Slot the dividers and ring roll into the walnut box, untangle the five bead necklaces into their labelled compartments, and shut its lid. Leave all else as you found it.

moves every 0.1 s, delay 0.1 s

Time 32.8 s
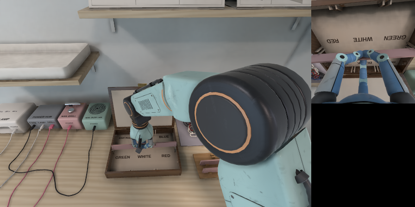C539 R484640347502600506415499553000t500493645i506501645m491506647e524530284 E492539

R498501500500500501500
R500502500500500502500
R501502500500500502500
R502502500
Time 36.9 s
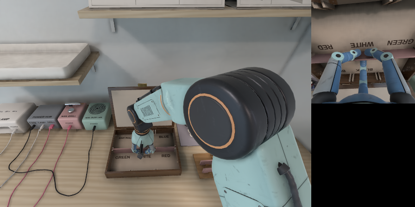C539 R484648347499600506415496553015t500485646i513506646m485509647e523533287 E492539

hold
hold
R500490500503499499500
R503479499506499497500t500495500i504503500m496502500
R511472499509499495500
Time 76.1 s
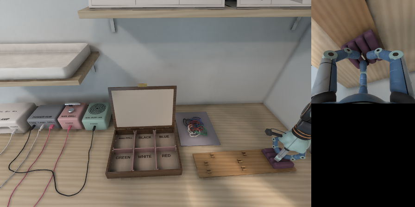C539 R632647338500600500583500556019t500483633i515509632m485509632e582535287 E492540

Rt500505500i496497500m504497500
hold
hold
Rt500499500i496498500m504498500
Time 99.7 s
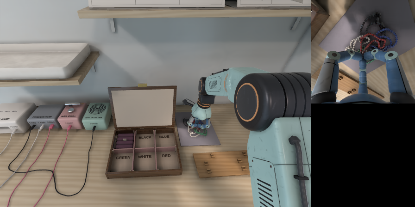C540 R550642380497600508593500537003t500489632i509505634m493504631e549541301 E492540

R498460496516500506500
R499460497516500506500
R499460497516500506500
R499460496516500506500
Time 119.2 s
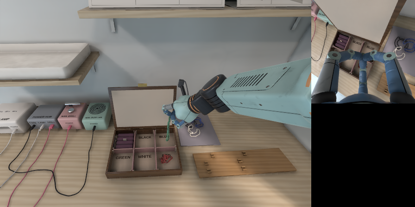C539 R510603356458577548587549499000t500489634i506504633m494503631e547512252 E492540

R457502482496496507500
R457501482495497507500
R456501482495497507500
R456502482495497507500
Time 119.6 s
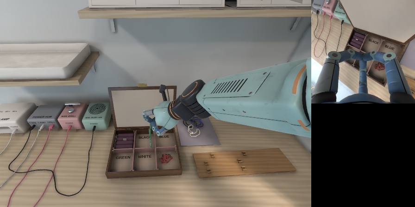C539 R491604348449576540583556499000t500489634i506504633m494503631e546512252 E492539

R457502482496497507500
R457502482496497506500
R459507483495497504500
R463515485494498501500
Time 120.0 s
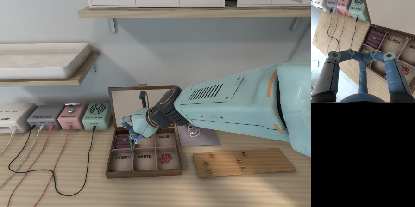C539 R471605339441573533577564498000t500489634i505504633m494503631e544513255 E492540

R476526491493498495500
R490535498493499490500
R497540501494500487500
R499541501494500486500
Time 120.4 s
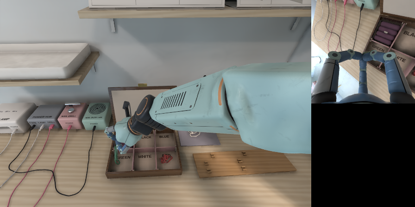C539 R461616335445580524582558494000t500489634i505504633m494503631e538516263 E492539

R499540501494500487500
R499540501494500486500
R499538502494500486500
R499535501495500488500
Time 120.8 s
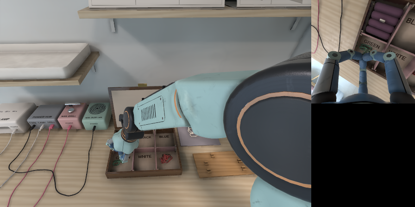C539 R461634335464592516592538489000t500489634i505504633m494503631e528523274 E492539

R499528501496500491500
R499520500497500493500
R500514500498500495500
R500509500499500497500
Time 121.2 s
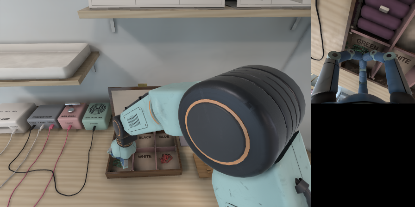C539 R461647336478597509596523487000t500489634i505504633m494503631e520530282 E492539

R500505501500500498500t500504496i496497496m503499497
R500502500t500499498i503501499m497502500
Rt500495499i508504500m493505501
Ri509504501m492505502
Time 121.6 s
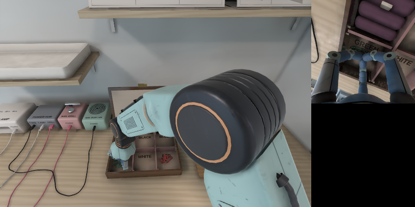C539 R461650336481598508597520487001t500488633i506505632m494504631e518532283 E492539

Rt500496500i507503501
Rt500499500i503501501
Rm499500500
hold
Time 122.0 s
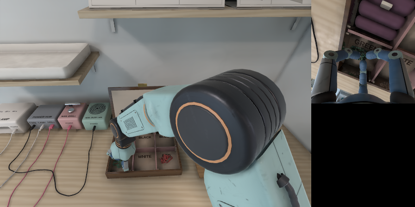C539 R461650336481598508597520487016t500484633i514508633m486508633e518532283 E492539

Ri499500500
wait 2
R501490500501501502500
R504480502503501505500t500494500i505503500m495503500
R515473506505502508500t500488501i511506500m490506500
R528473511505502510500
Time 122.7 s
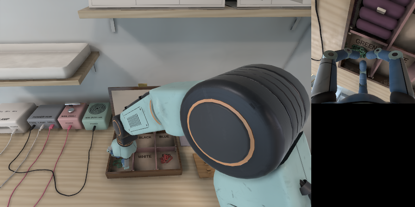C539 R462644336476596512596525487022t500481633i516509633m484509633e521529281 E492539

R539481517505502510500t500494500
R545491520506502509500t500498499
R548496521506502509500
R550496521505502508500
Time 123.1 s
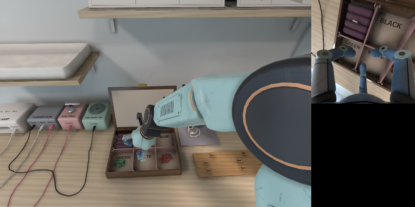C539 R479636344462590521590541486039t500472633i524514633m476514633e533522275 E492540

R549496521504502506500
R547497521503502505500
R547498521501502502500
R547499522499502500500
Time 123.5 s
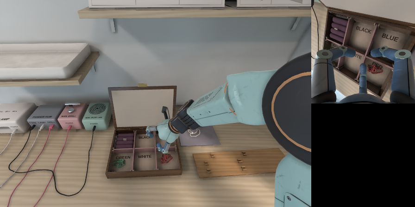C539 R500635353455585527585550486040t500472633i524514633m476514633e541521276 E492539

R548499522498502497500
R547499522497502495500
R546499521495502492500
R547500522494502490500
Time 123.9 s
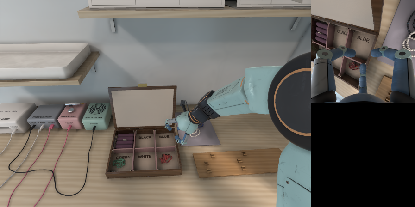C539 R521634363459588525587545482040t500472633i524514633m476514633e546523280 E492539

R546500523493502488500
R546500523492502487500
R546501523491503486500
R543502521491503486500
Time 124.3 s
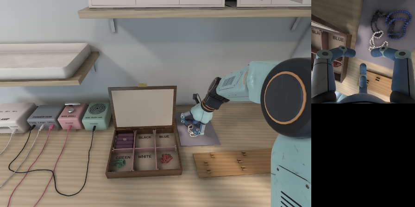C539 R542634372476596515593527475040t500472633i524514633m476514633e550529288 E492540

R531505516492502487500
R516507510493501488500
R506507505495501490500
R501506502497501493500
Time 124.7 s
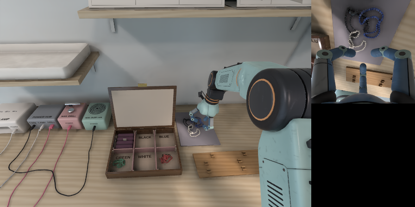C539 R555637378494600503595507470040t500472633i524514633m476514633e552537297 E492539

R500504500498501496500
R499503500498500497500
hold
hold
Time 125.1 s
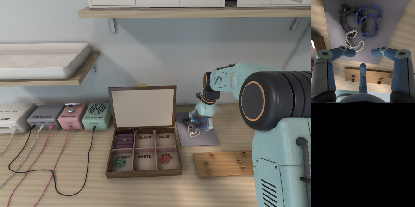C539 R555638378500600500595500469040t500472633i524514633m476514633e551539300 E492539

hold
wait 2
R500509499
R500518498
R501524499
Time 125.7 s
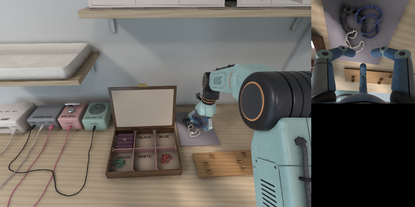C539 R555640378500600500595500469040t500472633i524514633m476514633e551540300 E492540

R501526499
R500522499
R500516499
R500510499
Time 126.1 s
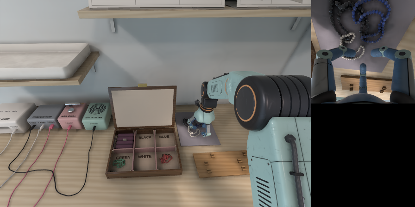C539 R555650378500600500595500469040t500472633i524514633m476514633e551544303 E492540

R500507500
hold
R500501500
Rt500506500i495497500m505497500
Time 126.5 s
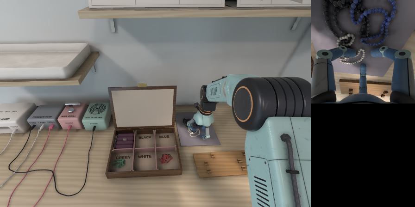C539 R555654377500600500595500469040t500472633i524514633m476514633e551545304 E492539

hold
Rt500505500i495497500
Rt500503500i495497500m505497500
Rt500502500i495497500m505497500
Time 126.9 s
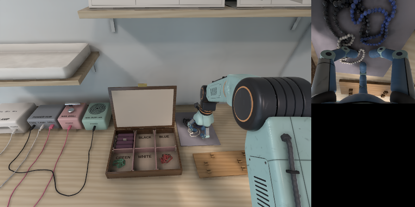C539 R555654377500600500595500469030t500478633i520512633m480511633e551545304 E492540

Rt500503500i495497500m505497500
Rt500503500i495497500m505497500
Rt500504500i495497500m505497500
Rt500504500i495497500m505497500
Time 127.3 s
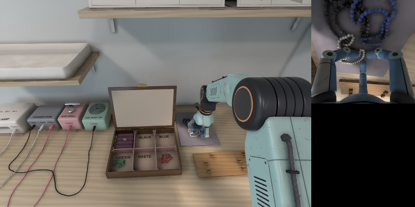C539 R555654377500600500595500469019t500481633i514508633m486508633e551545304 E492539

Rt500504500i495497500m505497500
Rt500505499i495497499m505497499
Rt500505500i495497499m505497499
Rt500505500i494497499m506497499
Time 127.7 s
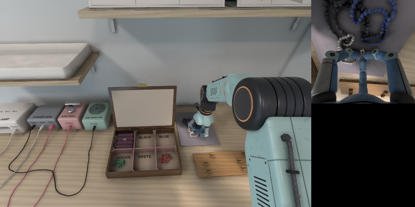C539 R555653377500600500595500469008t500485633i509505634m490505634e551545304 E492539

Rt500500499i494496498m502499498
Rt500504497i495497496m505497496
Rt500507496i492495493m508495494
Rt500509495i490495491m511494492
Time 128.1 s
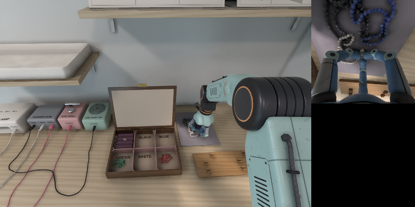C539 R555653377500600500595500469006t500486634i508505634m491505634e551545304 E492540

Rm510494493
Ri490494492
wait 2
R500491500
R500480500502500501500
R499470498508500503500
R499464497512500504500
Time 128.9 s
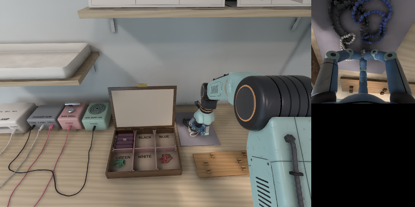C540 R555649377500600501595501469006t500486634i508505634m492505634e551542302 E492540

R498460497515500505500
R498460497516500506500
R498460497516500506500
R498461497517500506500
